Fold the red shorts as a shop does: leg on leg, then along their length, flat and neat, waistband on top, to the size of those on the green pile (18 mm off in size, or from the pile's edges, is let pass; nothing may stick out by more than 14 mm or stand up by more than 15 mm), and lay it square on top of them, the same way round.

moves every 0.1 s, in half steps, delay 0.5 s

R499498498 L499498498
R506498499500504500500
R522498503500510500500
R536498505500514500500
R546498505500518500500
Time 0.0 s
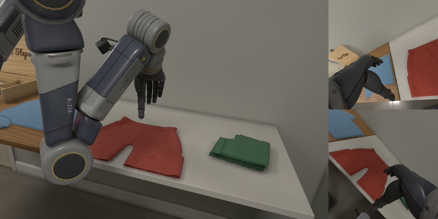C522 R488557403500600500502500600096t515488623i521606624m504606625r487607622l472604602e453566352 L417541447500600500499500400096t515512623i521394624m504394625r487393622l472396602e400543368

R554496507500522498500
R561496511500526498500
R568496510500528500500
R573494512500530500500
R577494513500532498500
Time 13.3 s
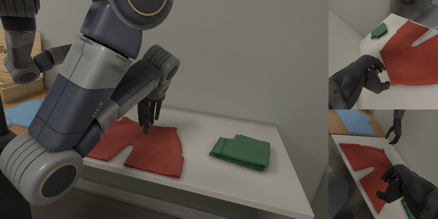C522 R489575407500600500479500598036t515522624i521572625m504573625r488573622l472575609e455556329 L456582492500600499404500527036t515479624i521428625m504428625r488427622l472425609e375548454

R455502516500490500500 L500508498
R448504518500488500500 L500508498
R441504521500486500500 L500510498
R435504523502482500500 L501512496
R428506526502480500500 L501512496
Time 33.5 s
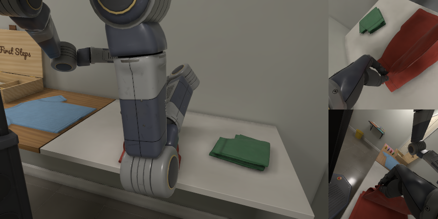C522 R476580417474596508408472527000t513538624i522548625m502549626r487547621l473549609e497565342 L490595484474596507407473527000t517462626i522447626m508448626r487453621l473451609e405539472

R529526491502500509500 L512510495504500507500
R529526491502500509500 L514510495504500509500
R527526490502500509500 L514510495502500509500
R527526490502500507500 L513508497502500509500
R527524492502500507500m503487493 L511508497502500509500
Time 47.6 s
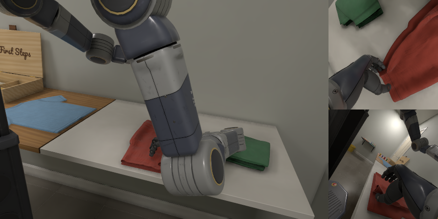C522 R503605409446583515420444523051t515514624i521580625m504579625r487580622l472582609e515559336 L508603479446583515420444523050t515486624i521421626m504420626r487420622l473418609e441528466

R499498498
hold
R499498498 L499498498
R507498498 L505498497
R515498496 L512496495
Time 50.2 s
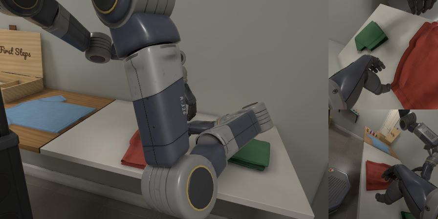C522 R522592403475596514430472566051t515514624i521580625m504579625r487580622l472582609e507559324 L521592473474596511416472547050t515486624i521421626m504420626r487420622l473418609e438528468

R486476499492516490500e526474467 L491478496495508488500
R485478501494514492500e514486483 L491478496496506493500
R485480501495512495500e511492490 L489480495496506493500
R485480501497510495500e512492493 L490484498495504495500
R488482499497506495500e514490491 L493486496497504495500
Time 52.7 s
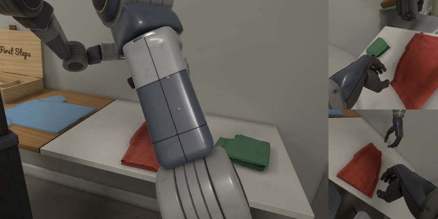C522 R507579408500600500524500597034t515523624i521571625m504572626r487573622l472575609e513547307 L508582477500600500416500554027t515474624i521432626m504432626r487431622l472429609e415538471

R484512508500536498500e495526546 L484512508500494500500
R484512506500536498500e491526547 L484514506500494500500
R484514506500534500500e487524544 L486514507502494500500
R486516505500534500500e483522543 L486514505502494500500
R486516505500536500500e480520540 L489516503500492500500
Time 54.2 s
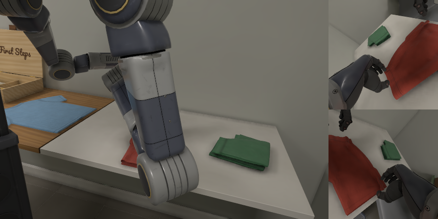C522 R496591415500600500595500532035t515522624i521572625m504572626r487573622l472575609e504563338 L497594483500600500407500536028t515475624i521432626m504431626r487431622l472429609e404546466

R496522499500536500500 L496518499502492500500
R496524499500534500500 L498516500500494500500
R500522500500532498500e449500514 L498518500500494500500
R498522500500520498500e475500510 L500516498
R500522498 L499516498
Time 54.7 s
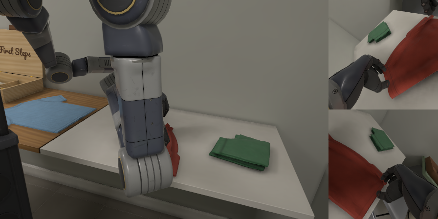C522 R495597415500600500600500499035t515522624i521572625m504572626r487573622l472575609e494566343 L496600484500600500405500531028t515475624i521432626m504431626r487431622l472429609e403548463

R500520498 L499516498
R500520498 L500514498
R499520498 L500512498
R499516498 L499512498
R500508498 L499508498
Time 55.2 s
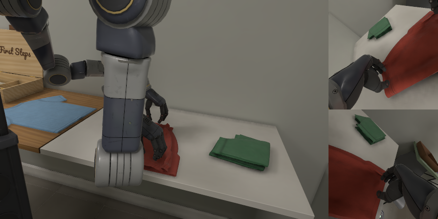C522 R494604416500600500596500473035t515522624i521572625m504572626r487573622l472575609e481566347 L496605484500600500403500526028t515475624i521432626m504431626r487431622l472429609e402550461

R500502498
R499500498
hold
hold
hold
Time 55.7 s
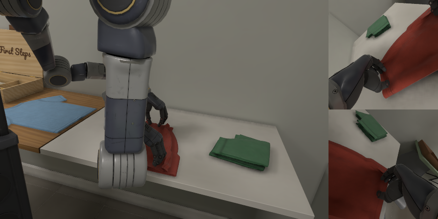C522 R494609416500600500597500474035t515522624i521572625m504572626r487573622l472575609e482566347 L496609484500600500403500526028t515475624i521432626m504431626r487431622l472429609e403551460

R500500498 L500498498
L503498497
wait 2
R500498498
hold
R500502498 L499500498
R500506498 L499504498
R500508498 L499508498
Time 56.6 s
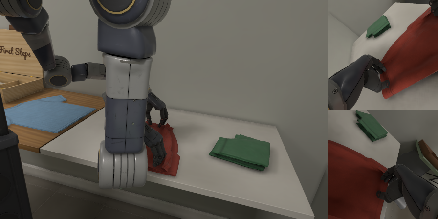C522 R494609416500600500597500474035t515522624i521572625m504572626r487573622l472575609e483566346 L496609484500600500403500526028t515475624i521432626m504431626r487431622l472429609e403551460

R499508498 L500508498
R499508498
R500506498
R500504498t500499500
R500504498
Ri501501500 Lm501500499
L500502498t501500500
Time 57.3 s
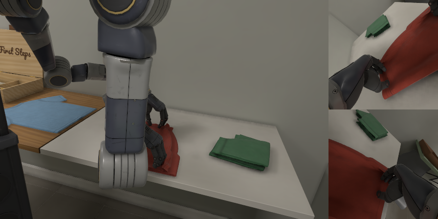C522 R494611416500600500596500474035t515522624i521572625m504572626r487573622l472575609e483566346 L496610484500600500403500526028t515475624i521432626m504431626r487431622l472429609e403551460

Rt501499500
hold
Ri500501500m500500499 Lm499500501
Lt500499500
hold
hold
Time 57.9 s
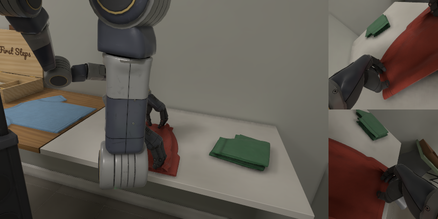C522 R494611416500600500597500474035t515522624i521572625m504572625r487573622l472575609e483566346 L496610484500600500403500526028t515475624i521432626m504432625r487431622l472429609e404551460

Rt501489500i500511500m501510501r500509500l500509500 Lt500509500i500491499m500490500r500492500l500492500
R503502497t501478499i500522499m501521500r500517500l500516500 L502500499t500520500i499480499m500480500r501487500l500484500
R507504498t501466498i499533498m501529500r500521500l500521497 L505500497t501531498i499469498m501473499r501481501l500478498
R507504496t501462494i499535494m501538496r500522500l500519493 L507500498t501538496i499463496m501463497r500476500l500478494
R507502496t501469491i499526493m500533495l500513494 L507502496t501532494i500472495m501468495r500480499
R507502496i500510496m500525494r500509500l500507496 L507500496t500518495i500483495m500477495
R507502496t499498499i501495503m499505499r500505500l499505497 L507500496t499496502i501504502
R507500496t499510505i501490505m499489504 L505500497t499489504i501512505m500498500
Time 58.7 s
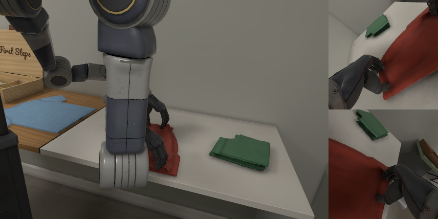C522 R495612416500600500597500474062t516509624i521586625m505585625r487585622l472588609e483566346 L496611484500600500403500526053t515486625i521418625m504419625r488421622l472416610e404551460

R505500495t499513506i500492504m499485505r501502499 L505500497t499489504i500512505m500512504
R505502497t499510504i500495502m500488503r501502499 L505502497t500494502m500515505
R505502497i500497501m500492502 L505504497t500497501i500504502m500514504
R507504498t500504502i500498501m500493502r499500500 L505504497i500503501m499509502
R507504498m500493502r500499500 L505504497m499508501
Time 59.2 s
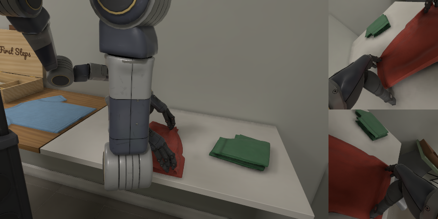C522 R497612415500600500597500474096t516475617i521613621m505621621r487606622l472601604e485566346 L498611483500600500404500526096t515517621i521389622m504381620r488398621l472399604e405551460

R505504497t500504501 L505504497m499507501
R505504495t500504501 L505504497m500506501
R507504496m500496501 L505504497i500499499
R507504498 L505504497
R507504498m500499501 L505504497i500497498
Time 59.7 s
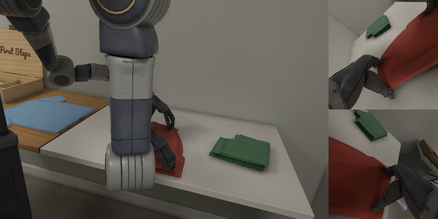C522 R498612415501600500596499474096t515486622i521605624m504608625r487607621l472602604e487566345 L500611483501600500403501526096t515508624i521399626m504396625r488398621l472399604e406550460

R507504496i500501500 L505504497i500495498m500501500
R509504496t500502501m500501501 L507504498i500493497
R509504496m500502500 L507504496i501492497m499499500
R507504496m500502500 L507504496i501491496m499498500
R507504496m500503500 L505504495i501490496
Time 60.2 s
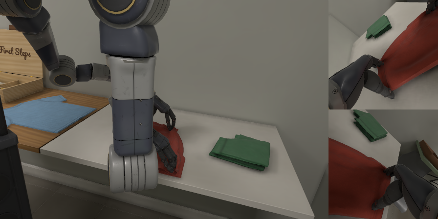C522 R500612414501600500597499474096t515489623i521605625m504603626r488607621l472602604e488566345 L502611483501600500404501526091t515508624i521403627m504401626r488398621l472399604e408550460

R507504498 L505502495i501490495m500498500
R507504498t500502500 L505502497i501490495m500498500
Ri500502499m500502499 Li500493496
Lm500498501
Li500499500
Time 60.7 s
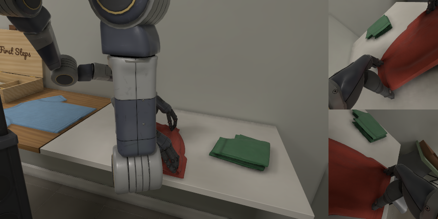C522 R502612413501600500596499474096t515489623i521604625m504604626r488607621l472602603e490566344 L503611482501600500403501526093t515508624i521400626m504400625r488398621l472399604e409550461

Ri500503499 Li500502502
Rl500502499 Li500504502
Rt500502500i501504498 Li499507503
R500502498m500501501 Li499506503
Rt500502500
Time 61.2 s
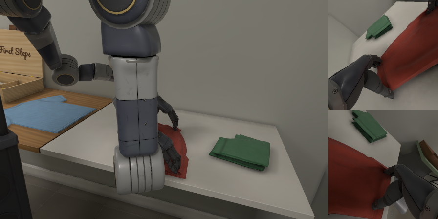C522 R503612413501600500596499474096t515489623i521604625m504606625r488607621l472602603e491566344 L504611482501600500403501526096t515508624i521390621m504398625r488398621l472399604e410549461

Rt500502500 Li500503501
hold
Lm501500500
Rt500501501m500499500
Rt500501500i500504498 Lm500499499
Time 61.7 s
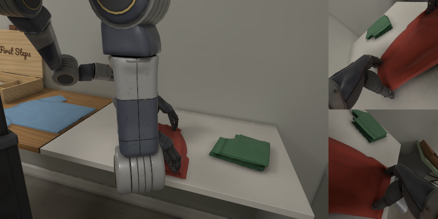C522 R503612413501600500596499474096t515490623i521605624m504607625r488607621l472604602e491566344 L504611482501600500403501526096t515508624i521396625m504398626r488398621l472399604e410549461

Li500498499
hold
Li500498498
Ri500505498 Li500497498
Li500497498
Li500495497m501500501
Rt501501501 Li500494497
Ri500501500 Li501493496
Ri500499500 Li501492496
Li500494496
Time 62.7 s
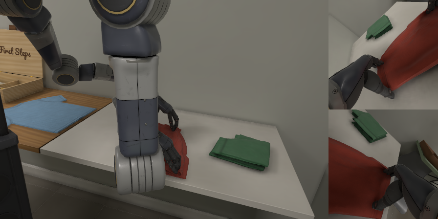C522 R503612413501600500597499474096t515491622i521606624m504607625r488607621l472604602e491566344 L504611482501600500403501526094t515508624i521400626m504398625r488398621l472399604e410549461

L499502496500500502500i500500501
Li499505503
Li500507503m500501500
hold
hold
Rm500499501
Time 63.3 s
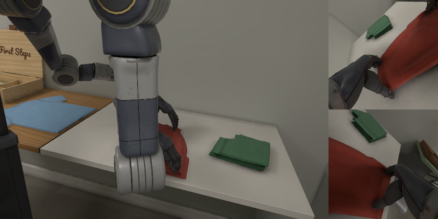C522 R503612413501600500597499474096t516491623i521606624m504607625r488607621l472604602e491566344 L504611482501600500403501526096t515508624i522392622m504398625r488398621l472399604e410549461

hold
hold
Rm500499500
Rt500501500 Li499501501m499500500
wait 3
Lm500500501
hold
Li501501501m501500501
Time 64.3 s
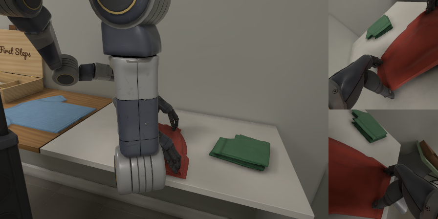C522 R503612413501600500597499474096t516491623i521606624m504606625r488607621l472604602e491566344 L504611482500600500403501526095t515508624i521398625m504398625r488398621l472399604e410549461

Rt500501500 Lm501500500
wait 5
Li500499499
hold
R499500498t500516503i500486502m500491500r500491500l500494503 L499500498t500492500i500504499m500508500r500510500l500506503
R499494498t500518502i500483502m500488500r500487500l500491505 L499494498t500488500i500507499m500512500r500513500l500509504
R498486500i500485501m500488500r500487500 L499488498t500489500i500508499m500512500r500513500l500510504
R500482498t500509500i500489500m500488500r500487500l500494503 L498482500t500490500i500510500m500512500r500513500l501510503
R500480498500492500500t499507500i500489500m500488500r500487500l501492503 L499478498500502500500t499488500i500512500m500512500r500506500l501509501
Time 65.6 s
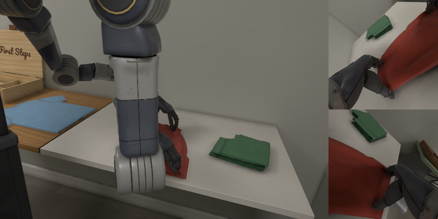C522 R503612413501600500596499474096t515491623i521606624m504606625r488607621l472604602e491566344 L504611482501600500403501526094t515508624i521400626m504398625r488398621l472399604e410549461

R500478498500480500500t500506500i500496500m500488500r499489500l501490502 L501478496500506500500t500499500i500501500m500499500l500504500
R501476496500470502500t500500499i500496500m500495500r499495500l500489501 L503476497500510500500t501485499i500506500m500503500r500502500l500503500
R503476497500466502500t500501500m500495500r500498500l500496500 L503474495500510500500t500499500i500503500m500503500r500503500l500503500
R503474497500464500500t500504500i500495500m500498500l500498500 L503474495500510500500t500497500i500504500l500503500
R501472494500464500500t501520497i500489498m500494499 L503474495500510500500t500496500i500502500m500502500r500505500l500504500
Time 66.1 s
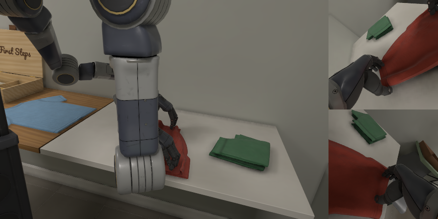C522 R503609413500600500597500474064t515509625i521585626m504590625r488588621l472594608e491566344 L504608482500600500403500526065t515494625i521412626m504414625r488416621l473412609e410549462

R503472495500466500500t500503500i500498500m500499500 L505472495500510500500t501482497i500508499m500503499l500503500
R505470497500466500500t500495500i500504500e549478485 L506472493500510500500t500497500i500503500r500504500l500503500
R505470495500466502500e547476485 L506472493500510500500t499507500i500499500m500501500r500498500l500498500
R506470493500466502500i500503500e551474484 L508472492500510500500i500497500m500499501
R506470493500466500500e551470484 L511472490500510500500
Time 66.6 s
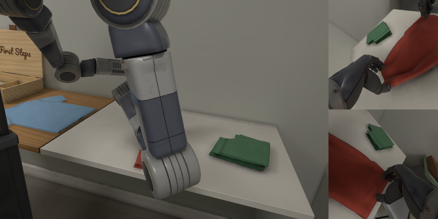C522 R504602413500600500600500504049t515515625i521578626m504580625r488581621l473583609e505563341 L505602481500600500406500534051t515486625i521419626m504420626r488420621l473418609e410547464

R508468494500466500500e552466482 L511474490500510500500t500502500
R508470492500466500500e550462479 L511474490500510500500
R508472492500466500500e549460477 L511476488500510500500
R510472492500466500500e549456475 L513476489500508500500
R511472490500466500500 L515478489500508500500
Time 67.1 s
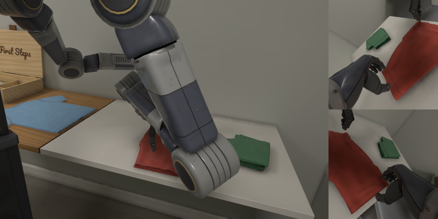C522 R505594412499600499593501536050t515515624i521579625m504579625r488581621l473582609e520557338 L507595480500600500410500543049t515485624i521421625m504421625r488421621l473419609e413544467

R511474490500466500500 L515480487500510500500
R511476490500466502500 L516480485500510500500
R511478488500466502500 L516482485500510500500
R511480488500466500500 L517484488500510500500
R509482488500466500500 L516486485500510500500
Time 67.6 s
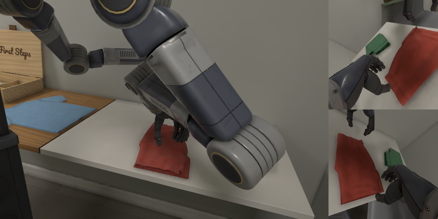C522 R508586410500600499577501564050t515514624i521579625m504579625r488580621l473582609e534546332 L511588477500600500414500551050t515486624i521421625m504421626r488421621l473418609e417540469

R511484490500466500500 L516488485500510500500
R511484490502466500500 L515488487500510500500
R509486490500466500500 L515490487500510500500
R509490490500466502500 L515492489500510500500
R509492490500464502500 L513494489500510500500
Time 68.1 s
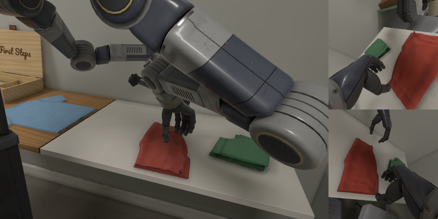C522 R511580407500600499552501585050t515514624i521579625m504579625r488580621l473582609e545530323 L516583474499600500419500559050t515486624i521421625m504421626r488421621l473418609e423536470

R509492490500466500500 L511494488500510498500
R504492491500466500500 L511494490500510498500
R503494495500474500500 L508496494500506500500
R500496498502488500500
hold
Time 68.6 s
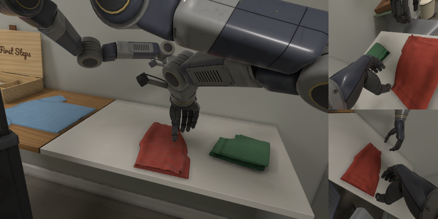C522 R515577405500600499522501597050t515514624i521579625m504579625r488580621l473582609e551508316 L521581470499600500425499566050t515486624i521421625m504421626r488421621l473418609e430533470

R496500499500500500500
hold
hold
hold
hold
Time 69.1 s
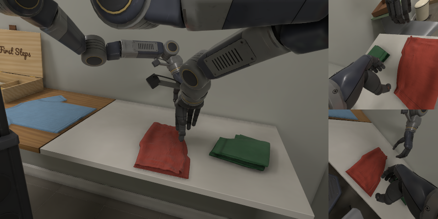C522 R516575403500600499500501600050t515514624i521579625m504579625r488580621l473582609e553490317 L524581469499600500429499571050t515486624i521421625m504421626r488421621l473418609e434531469

R496498501 L496500501
hold
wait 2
B502501496
L496498499 B510502485
B521504470
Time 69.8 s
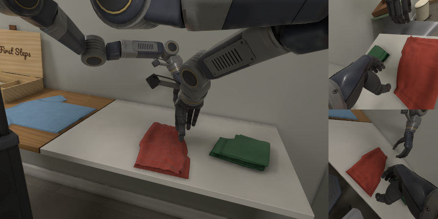C522 R516576403500600499500501600050t515514624i521579625m504579625r488580621l473582609e553490317 L523581469499600500429499570050t515486624i521421625m504421626r488421621l473418609e434531469

B531505455
B538506443
B544507435
B547508430
B547507430
B544506434
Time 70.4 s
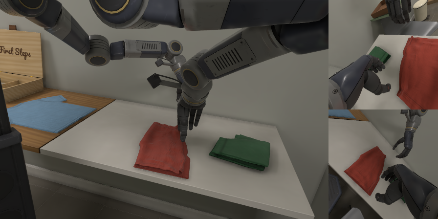C522 R519575403500600499505501600050t515514624i521579625m504579625r488580621l473582609e553490316 L529580468500600500432499574050t515486624i521421625m504421626r488421621l473418609e440531473

B539506443
B531505454
L494498499 B521504467
B511502483
hold
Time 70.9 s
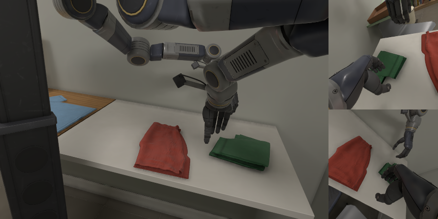C522 R539576402500600499529501596050t515514624i521579625m504579625r488580621l473582609e550490308 L564581463499600500452500588050t515486624i521421625m504421626r488421621l473418609e478531488

hold
hold
hold
hold
R500502502 L500502502
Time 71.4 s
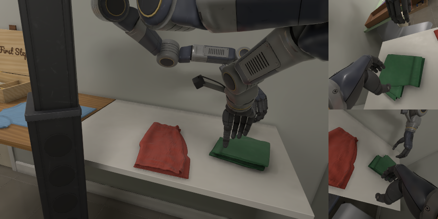C522 R551576398499600499543501590050t515514624i521579625m504579625r488580621l473582609e547490303 L585581454499600500466499594050t515486624i521421625m504421626r488421621l473418609e504531493

R496510501e502510500 L496510499e500510500
R496524499e502526500 L494524499e500528500
R496540499e502542500 L496540501e502540499
R498550500e502552500 L498550501e503544497
R498552501e501552502 L498550501e501544496
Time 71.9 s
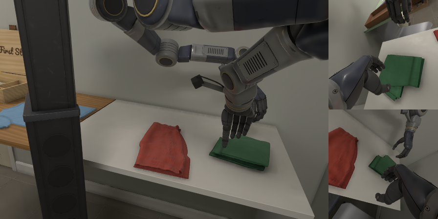C522 R550576398499600499543501590050t515514624i521579625m504579625r488580621l473582609e547490304 L585581454499600500466499594050t515486624i521421625m504421626r488421621l473418609e504531492

R498544501e503544503 L498544500e501542496
R498536501e503538503 L498536500e502538499
R498526500e503526503 L498526500e503536503
R496512499e503510503 L498510501e503520503
hold
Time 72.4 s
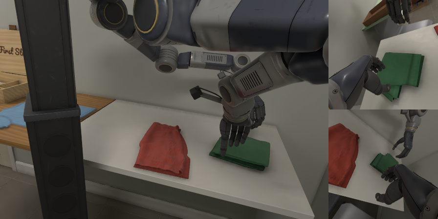C522 R550584398500600499543501590050t515514624i521579625m504579625r488580621l473582609e547499304 L584589454499600500466499594050t515486624i521421625m504421626r488421621l473418609e504539492

hold
hold
hold
R486498505500492500500t500505500i500496500m500496500r500496500l500497500 L476494506500504500500t500495500i500504500m500505499r500504500l500504500
R471496507500486500500i500495500m500495500r500495500l500496500 L455488514500508500500t500492500i500508500m500508500r500507500l500507500
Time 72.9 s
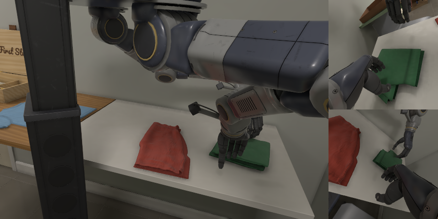C522 R550593398499600499543501590050t515514624i521579625m504579625r488580621l473582609e547508304 L585598454499600500466499594050t515486624i521421625m504421626r488421621l473418609e504549493

R463496509500482500500t500505500i500495500m500495500r500495500 L444486519500508500500t501490499i500505500m500503499
R460496511500480500500t500504500i500495500m500495500r500495500l500496500 L438484520500510500500t500498500m500502500r500502500l500503500
R458496510500478500500t500504500i500495500m500495500r500495500l500496500 L433484521500510500500t500497500i500504500m500505500r500504500l500505500
R456496512500476500500i500495500m500495500r500495500 L429486522500512500500m500504500r500504500l500504500
R454498511500474500500t500503500i500495500m500495500r500496500l500496500 L422488524500512500500t500499500i500502500m500501500
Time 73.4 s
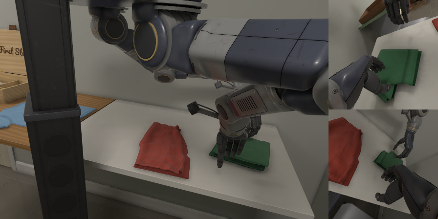C522 R548593398499600499540501592046t515516624i521577625m504577625r488578621l473581609e548507304 L582597455499600500468499595045t515483624i521423625m504423625r488423621l473421609e503549494

R452498513500474500500t499504500i500495500m500495500r500496500l500496500 L419488528500514502500t501486497i500507499m500503499e443518523
R452498513500472500500i500495500m500495500r500496500l500496500 L415488529500514502500t500498500i500501500m500502500e441516521
R452500513500472500500t500504500i500495500m500495500r500496500l500496500 L413492528500514502500t500493499i500504500m500503500e439518516
R452502513500472500500t500504500i500495500m500495500r500496500l500495500 L413496528500514502500t499505502i500498501m500500501e436520509
R452504513502470500500t500504500i500495500m500495500r500496500l500495500 L413498526500514502500t500504501e437520505
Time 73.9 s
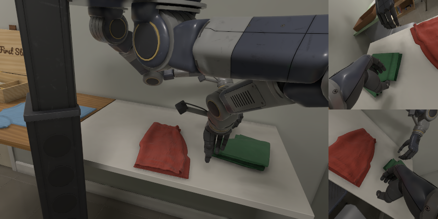C522 R538592401500600499520501598032t516522624i521569625m504569625r488571621l473575609e552506308 L564593460500600501477499597031t515476624i521430625m504430625r488430621l472429609e490555501

R456506512502468500500t500504500i500495500m500495500r500496500l500495500 L415500527500516500500i500498500e438518501
R458508510500470500500t500504500i500496500m500496500r500496500l500494500 L418504525500516500500t500502500e440514500
R462510511500470500500t500504500i500497500r500496500l500494500 L424508525500516502500e440500508
R465512510500470500500t500505500r500496500l500495500 L428510524500516502500e443484523
R471516507500470500500t500505500 L437514522500514502500e445474530
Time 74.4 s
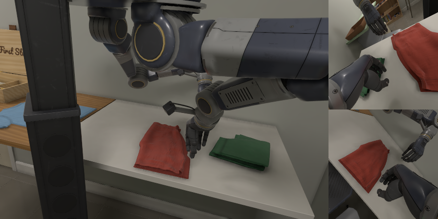C522 R525592405500600499494501600019t515528624i521561625m504561625r488564621l472568609e559506316 L542591468500600500490500599024t515471624i521433625m504432625r488431621l472429609e472561505

R474518506500472500500t500502500i500499500m500499500 L444518517500514502500e452470529
R480518505500472500500t500506498i500496499m500498499 L454520513500514502500e461480515
R483520504500472502500t500502500i500500499m499500500 L460520511500512500500e471496501
R489522502500474500500i500501500m500501500 L469522509500512500500
R492524500500476500500t500499501 L475524508500512500500
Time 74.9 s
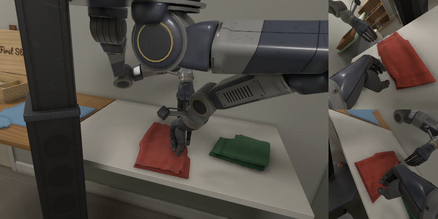C522 R515595408500600500465500594008t515534624i521556625m504557625r488558621l472559610e568506330 L521593475500600500504500600028t515475624i521432625m504432626r488431621l472429609e455563508

R496524499500478500500 L485526504500512500500
R499524498500480500500 L491526502500510500500
R501522496500482500500e504500528 L496524499500508500500
R503520497500484500500e502510511 L500522498500508500500
R504516499502490500500e502510499 L505516497
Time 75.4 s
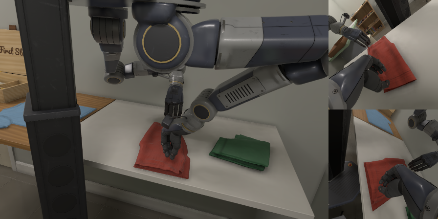C522 R510601409500600500442500582003t515538624i521556625m504556625r488557621l472559609e573503346 L510599479500600500517500599028t515475624i521432625m504432626r488431621l472429609e445560511

R509510498502496500500e499506494 L507510496
R514508493e498500489 L511506497
R516506492e497498485 L514506495
R522506493e497500479 L518506494e510504500
R527506492e494508464 L520506493e526500504
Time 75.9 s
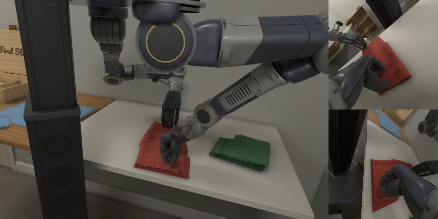C522 R511607409500600500429500571004t515538624i521556625m504557625r488557621l472559609e575503356 L509606479500600500525500597028t515475624i521432625m504432626r488431621l472429609e444560510

R527504492e490518446 L522504493
R525504492 L522504493
R523504491 L518506492
R520504493 L516506494
R518504494 L513506497
